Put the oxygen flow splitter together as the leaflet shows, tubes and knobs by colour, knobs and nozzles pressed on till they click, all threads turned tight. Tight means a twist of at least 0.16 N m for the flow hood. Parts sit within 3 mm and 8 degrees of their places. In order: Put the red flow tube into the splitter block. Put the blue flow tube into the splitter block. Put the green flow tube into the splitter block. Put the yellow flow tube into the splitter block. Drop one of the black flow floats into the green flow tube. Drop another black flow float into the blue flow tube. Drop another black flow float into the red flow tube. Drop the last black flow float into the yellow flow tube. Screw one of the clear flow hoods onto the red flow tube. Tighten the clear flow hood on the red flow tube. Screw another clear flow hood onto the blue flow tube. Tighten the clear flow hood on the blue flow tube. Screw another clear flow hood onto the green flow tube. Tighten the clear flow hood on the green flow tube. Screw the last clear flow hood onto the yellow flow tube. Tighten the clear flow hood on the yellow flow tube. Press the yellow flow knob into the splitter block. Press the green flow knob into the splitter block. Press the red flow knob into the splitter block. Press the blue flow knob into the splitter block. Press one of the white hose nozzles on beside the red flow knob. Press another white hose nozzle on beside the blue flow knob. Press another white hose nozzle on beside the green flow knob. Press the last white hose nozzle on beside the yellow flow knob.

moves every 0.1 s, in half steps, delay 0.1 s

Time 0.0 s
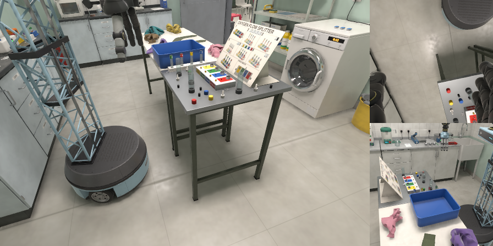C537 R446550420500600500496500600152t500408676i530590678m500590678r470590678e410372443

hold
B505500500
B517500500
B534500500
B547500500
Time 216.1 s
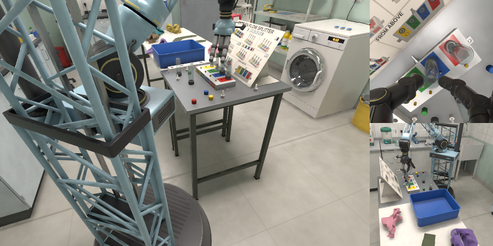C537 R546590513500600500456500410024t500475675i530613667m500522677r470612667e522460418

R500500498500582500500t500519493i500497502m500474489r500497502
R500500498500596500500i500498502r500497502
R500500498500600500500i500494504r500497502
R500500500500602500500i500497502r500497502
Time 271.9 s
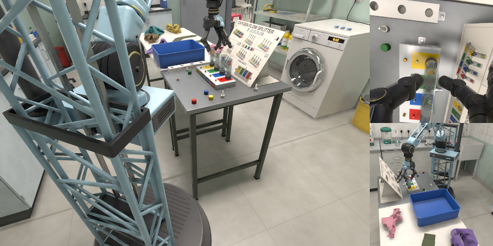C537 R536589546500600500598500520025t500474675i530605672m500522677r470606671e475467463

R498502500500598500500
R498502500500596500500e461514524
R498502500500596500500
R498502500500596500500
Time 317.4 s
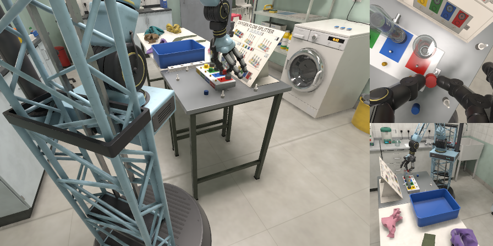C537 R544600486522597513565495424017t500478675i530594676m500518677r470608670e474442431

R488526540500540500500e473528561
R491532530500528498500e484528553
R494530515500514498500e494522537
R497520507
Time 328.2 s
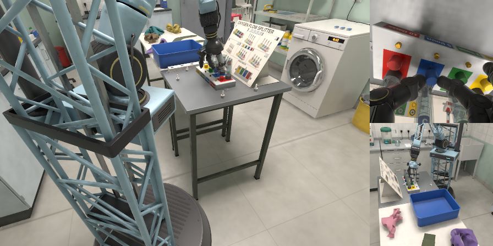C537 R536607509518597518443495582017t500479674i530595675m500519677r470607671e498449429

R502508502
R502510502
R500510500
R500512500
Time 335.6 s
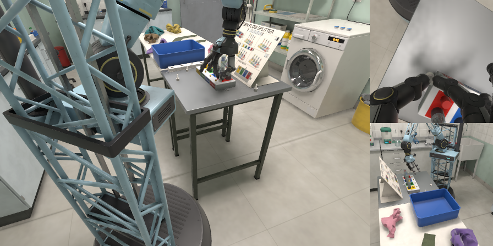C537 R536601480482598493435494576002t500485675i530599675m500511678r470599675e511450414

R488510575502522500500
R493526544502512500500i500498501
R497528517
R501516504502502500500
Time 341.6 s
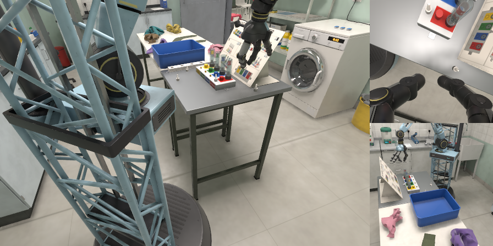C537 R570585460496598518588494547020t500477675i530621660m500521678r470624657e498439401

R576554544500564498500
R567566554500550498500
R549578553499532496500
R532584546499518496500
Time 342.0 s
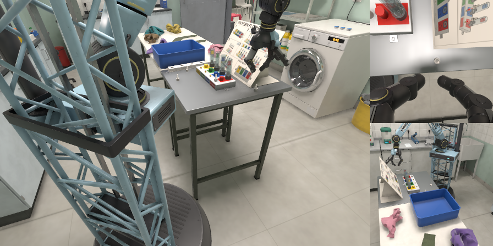C537 R583599470502598518599495516020t500477675i530621660m500521678r470624657e509448413

R515576530i500505496
R505556515
R499530506i500503497
R498514502
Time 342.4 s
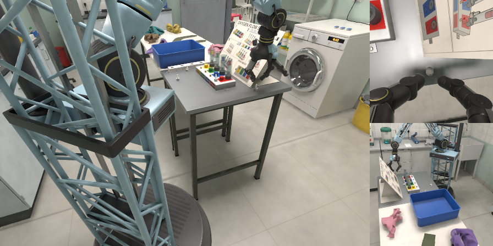C537 R584609473503598518599494515020t500477675i530625657m500521678r470624657e515455419

hold
R498502500
R498500500
hold
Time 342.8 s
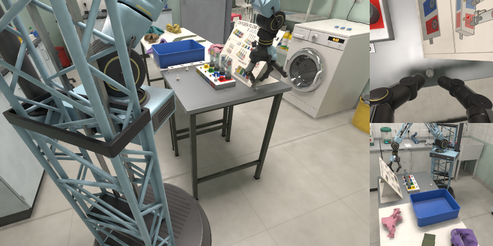C537 R584609473504598518599493515020t500477675i530625656m500521678r470624657e516455419

hold
R500510500
R500522502500502500500
R500534502
R500536502t500501500m500498500
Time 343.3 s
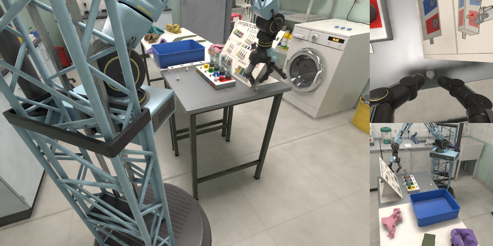C537 R584614473504598518599494514020t500477675i530625656m500521678r470624657e517457421

R500530498t500504500m500495500
R500520498m500495500
R502510500t500504500m500495500
R500506500t500504501m500495500
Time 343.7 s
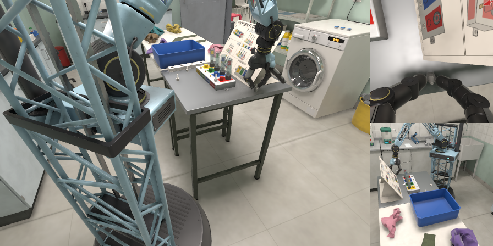C537 R584618473504598518599494514012t500481675i530625656m500516678r470624657e520460422

Rt500504501m500495500
Rt500504500m500495500
Rm500499500
Rt500506497i500497502m500491496r500498502
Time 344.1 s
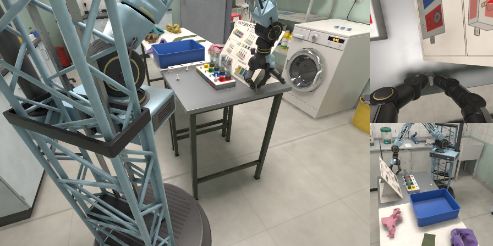C537 R584618473504598518599493514006t500483676i530625656m500513679r470624657e520460422

Rt500511495i500493506m500483492r500493506
R500492500t500515493i500493506m500476488r500493506
R500480500i500492506m500477489r500492506
R500454498i500492506r500492506
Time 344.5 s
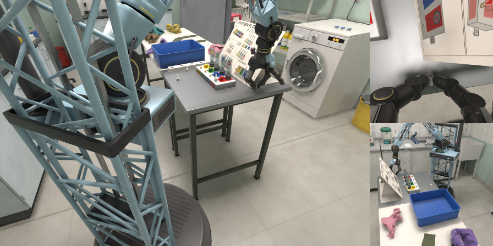C537 R584617473504598518599494514003t500485675i530618663m500511678r470617663e519459421

R497426494i500492506r500492506
R492404491500498500500i500492505r500492505
R484396486500496500500i500492505r500492505
R474396480500490502500i500492505r500492505
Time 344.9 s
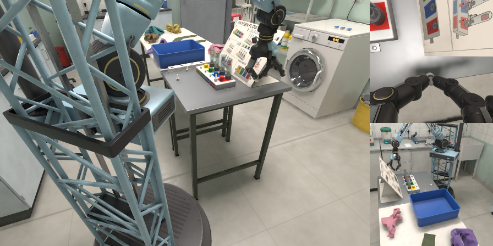C537 R582597471504598518598493516003t500485675i530607670m500511678r470607670e510450416

R461400474500484502500i500492505r500492505
R447412470498472500500i500492504r500492504
R427428473498460500500i500493503r500495502
R412446484498446502500i500495502r500497501
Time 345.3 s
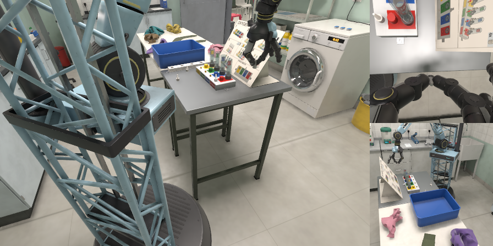C537 R572581466501598519594493533003t500485675i530598675m500511678r470598675e496439405

R406466493498434502500i500497502r500496501
R404486509498426502500
R404502522500420502500
R408512535500418502500
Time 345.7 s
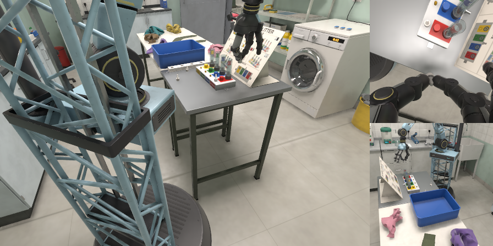C537 R550577467491598516561493579003t500485675i530595676m500511678r470594676e488435400

R412520547498418502500
R420524559498418502500e526514524
R430528568500420502500
R441532574500424502500
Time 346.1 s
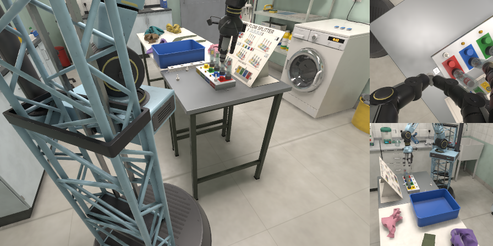C537 R536581477484598509516493599003t500485675i530595677m500511678r470594676e492437404

R449538583500428502500
R460544592500434502500
R475548593500442500500
R490556589502454500500
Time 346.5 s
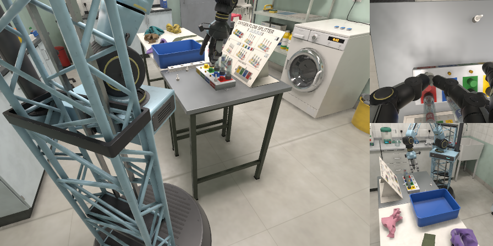C537 R528590495481598500469494595003t500485675i530595677m500511678r470594676e501445417

R503566581502470500500
R509566557502484500500
R509556531502494500500
R504538510
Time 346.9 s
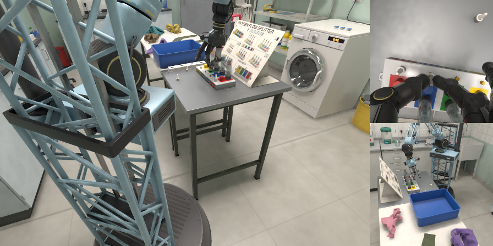C537 R528602507480598497454494589003t500485675i530595677m500511678r470594676e510456429

R502520500
hold
hold
R502500500
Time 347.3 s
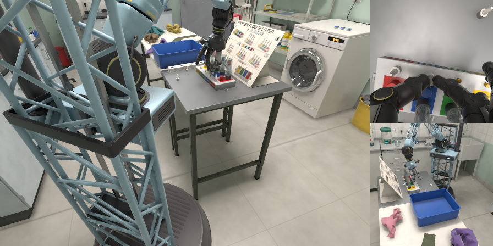C537 R529605507481598498455493589003t500485675i530595677m500511678r470594676e511458430

hold
R500500500500498500500
hold
hold
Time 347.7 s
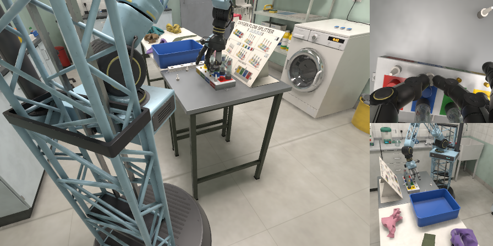C537 R529605507481598498454493588003t500485675i530595677m500511678r470594676e511458430

hold
R500504500
R500508498
R500510498
R500510500
R500512500
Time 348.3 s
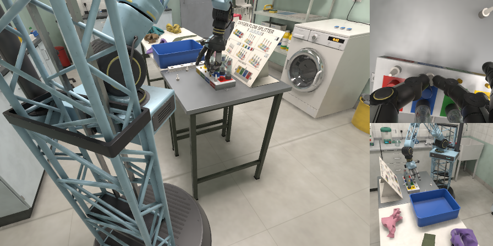C537 R529607507481598498454493588003t500485675i530595677m500511678r470594676e512458431

R500512500
R500512498
R500514500
R500516500
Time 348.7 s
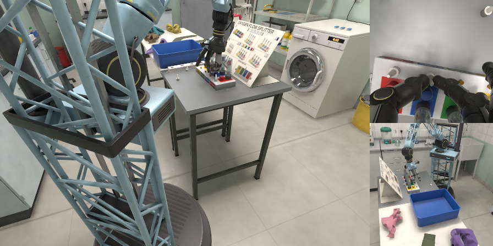C537 R529608507481598498454493588002t500485675i530595677m500511678r470594676e512459432

R500518500
R498520498
R498524498
R498524500
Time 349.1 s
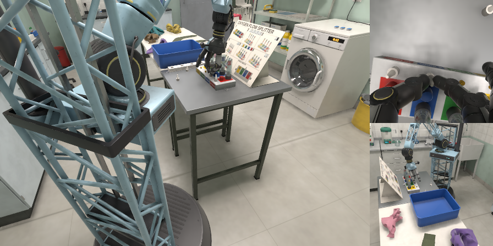C537 R529610507481598498454493588002t500486675i530595677m500511677r470594676e513460432

R500524500
R500528500
R500502502
hold
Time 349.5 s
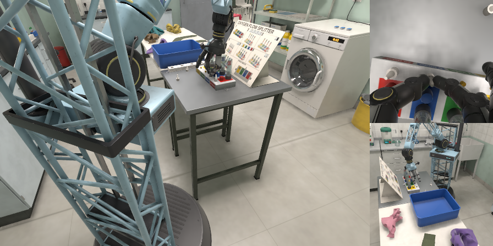C537 R529610507481598498454492588002t500486674i530595677m500511677r470594676e513460432

hold
R500504500
R500504500
hold
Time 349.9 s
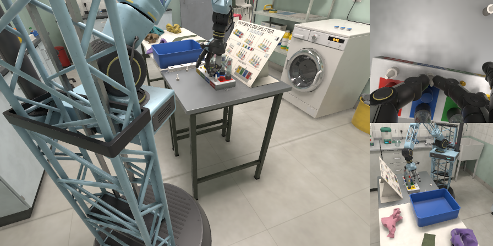C537 R529610507481598498454493588003t500485675i530595677m500511677r470594676e513460432

hold
R498502500
R498498500
R500496500
R500496500
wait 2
Rt500510496m500484493
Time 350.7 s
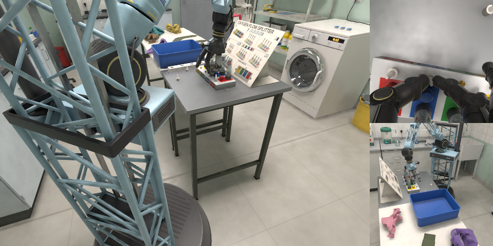C537 R529609507481598498454493588006t500483676i530595677m500513678r470594676e513460432

R500498500t500503499m500495498
Rt500499500m500501500
hold
Rt500499500
R500498498m500500499
R500484498t500497499i500504498m500504499r500504498
R493468497t500493500i500513493m500509500r500513494
R473450486500502500500t500494500i500520488r500520489
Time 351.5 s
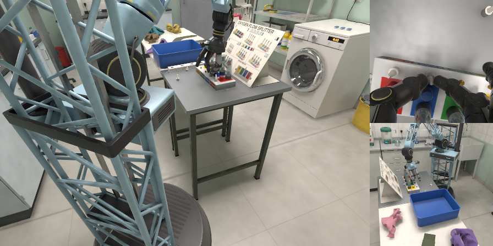C537 R528606507481598498454493588012t500480675i530599675m500516677r470599674e511458431

R445442474t500497501i500520487m500505501
R416450471500504500500i500515489r500515490
R397468476498504500500i500510492r500511492
R388488494498506500500i500507495r500509493
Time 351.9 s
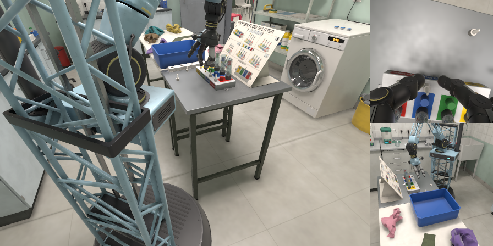C537 R513597502481598499456493590021t500477676i530620661m500521678r470619662e500448424

R386498512498506500500
R390508534498506500500i500502498r500503497
R399516553500504500500
R413530565500504502500i500502498
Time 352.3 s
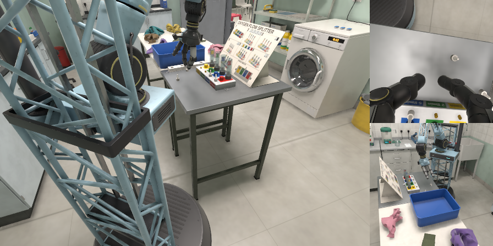C537 R489599509482598499460494591021t500477676i530622660m500521678r470624657e491446429

R432542566500504502500t500499500
R457550549
R480546528
R495530509
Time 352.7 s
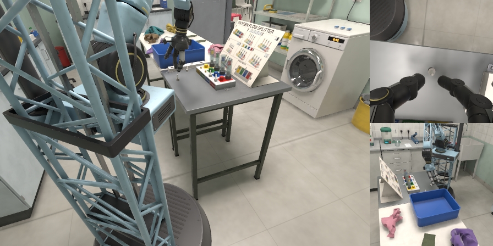C537 R481608518481598498461494592021t500477676i530623659m500521678r470624657e490453441

R500516502
hold
hold
hold
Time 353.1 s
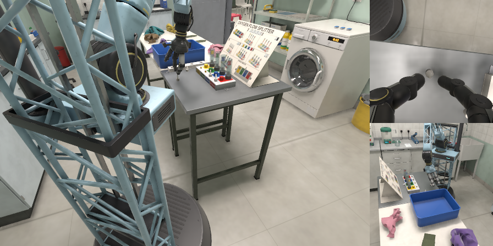C537 R481609518481598499461494592021t500476676i530623659m500521678r470624657e491454442

R502510500502502500500
R502522500
R502534498
R502536500t500502500i500502498m500498500
R500530500t500506500m500494500
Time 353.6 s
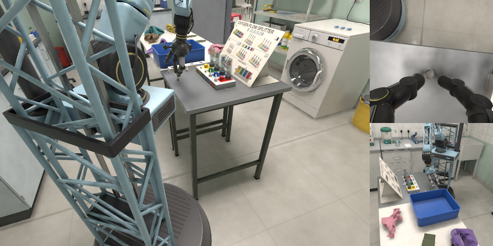C537 R481614518481598500462493592021t500476676i530623659m500521678r470624657e493457445

R500520500
R500510500t500506500m500494500
Rt500506500m500494500
R500502500t500505500m500494500
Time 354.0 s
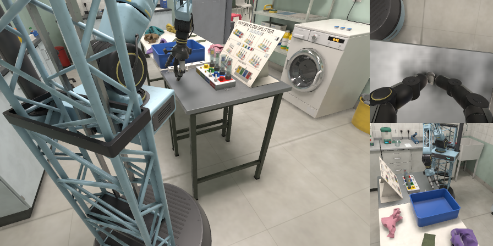C537 R481618518481598500462493592007t500483676i530622659m500514678r470624657e493459447

Rt500506500m500494500
Rt500504498i500502498m500494497r500499501
Rt500509496i500499501m500486493r500495504
Rt500514493i500495504m500477488r500493506
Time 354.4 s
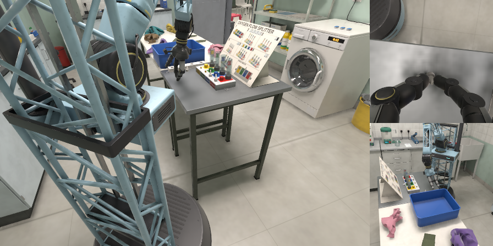C537 R481618518481598500462493592004t500485676i530622660m500513679r470624657e493459447

Rt500515493i500492506m500477488r500492506
R500498500t500515493i500491507m500476488r500492506
R502484500i500492506r500492506
R506466501i500492505r500492505
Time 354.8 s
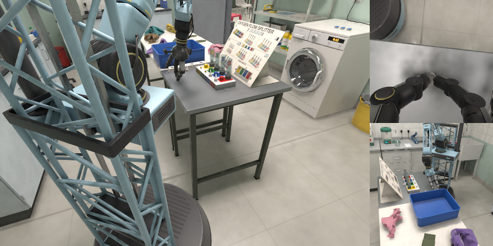C537 R481617518481598500462493592002t500486676i530612667m500512678r470613665e493458446

R527442504500498500500i500495503r500492505
R552428506i500496502r500492505
R581430509500496500500i500494503r500492505
R599444512500496500500r500492504
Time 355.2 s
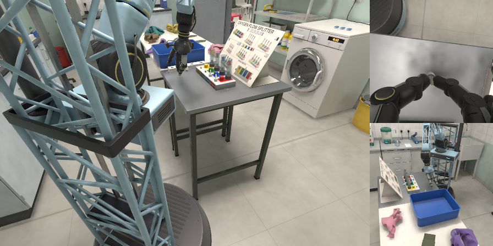C537 R491604519482598500461493592002t500486676i530605672m500512678r470604672e494453439

R610460515498494500500i500494503r500491504
R614470514498494500500i500494503r500493503
R614488514498494500500
R607508513500496500500i500495502
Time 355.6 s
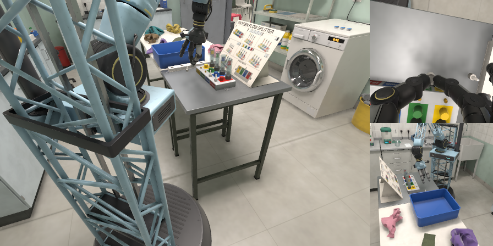C537 R511598522481598499457493590002t500486676i530599675m500512678r470596675e503456437

R573532511
R535542504
R506534501500498498500
R502518500
